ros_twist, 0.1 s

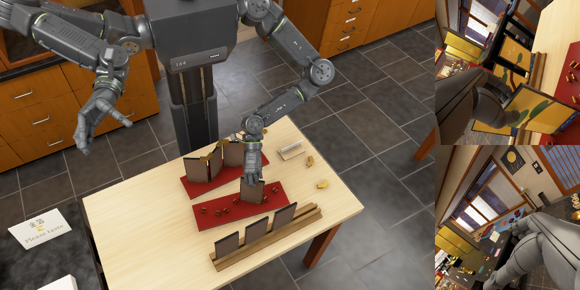R 529 -298 1468, 96 27 -12, 26 -96 -6, 81, tips 13 -10 103, 18 89 104, 3 90 105, -11 90 102, -24 88 86. L 455 77 957, 29 12 -95, -83 53 -19, 17, tips 13 -25 104, 20 -55 105, 5 -54 105, -9 -34 56, -18 -33 50. Base. Camera 1019 -194 2011, -58 15 -80, 30 95 -4

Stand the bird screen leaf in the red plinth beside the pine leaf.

right_twist: {linear: {x: 0.000, y: 0.000, z: 0.000}, angular: {x: 0.00, y: 0.00, z: 0.00}}
right_gripper: {position: 0.081}
right_thumb: {thumb_x: 0.000, thumb_y: 0.000, thumb_z: 0.000}
right_index: {index_x: 0.000, index_y: 0.000, index_z: 0.000}
right_middle: {middle_x: 0.000, middle_y: 0.000, middle_z: 0.000}
right_ring: {ring_x: 0.000, ring_y: 0.000, ring_z: 0.000}
right_little: {little_x: 0.000, little_y: 0.000, little_z: 0.000}
left_twist: {linear: {x: -0.001, y: 0.001, z: 0.082}, angular: {x: 0.00, y: 0.00, z: 0.00}}
left_gripper: {position: 0.017}
left_thumb: {thumb_x: 0.000, thumb_y: 0.000, thumb_z: 0.000}
left_index: {index_x: 0.000, index_y: 0.000, index_z: 0.000}
left_middle: {middle_x: 0.000, middle_y: 0.000, middle_z: 0.000}
left_ring: {ring_x: 0.000, ring_y: 0.000, ring_z: 0.000}
left_little: {little_x: 0.000, little_y: 0.000, little_z: 0.000}
cmd_vel: {linear: {x: 0.000, y: 0.000}, angular: {z: 0.00}}
